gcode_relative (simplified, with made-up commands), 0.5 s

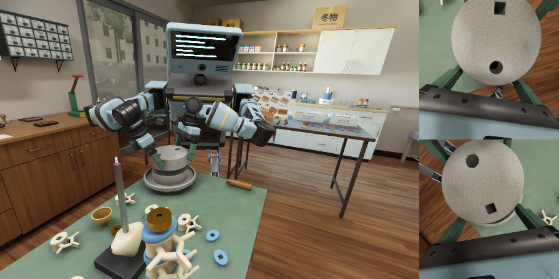R 513 -152 123, -24 32 -92, 80 60 0, 110. L 437 -50 125, 14 -20 -97, -81 -58 0, 110. Base. Camera 1183 54 449, -94 1 -33, -1 100 4

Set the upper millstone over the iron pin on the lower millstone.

T1 G91 G1 X-0.1 Y-0.2 Z-22.0
T2 G91 G1 X0.0 Y-0.2 Z-22.1
